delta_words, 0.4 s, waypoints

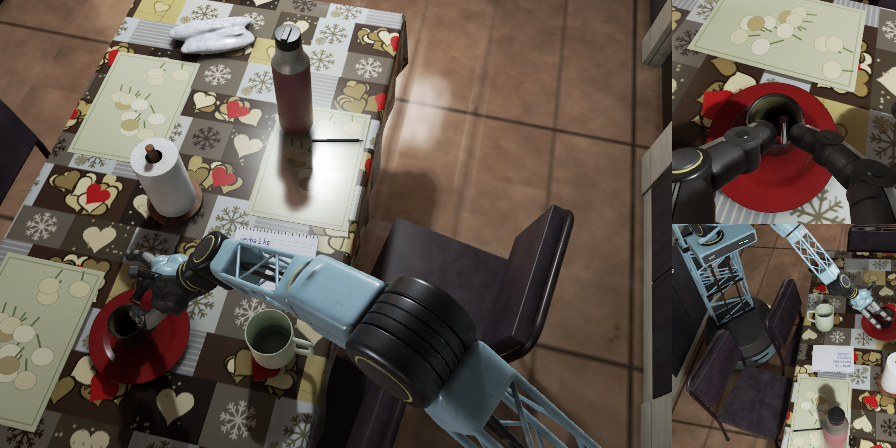R -408 1104 411, -73 68 -3, -3 0 100, 10, tips 0 -19 175, 30 96 175, 0 14 177, -30 108 170. Camera 1281, 0 88 47, 100 0 0

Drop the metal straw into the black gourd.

R right 38 up 66 near 17 open 36t500480500i500526484m500520500r500515488
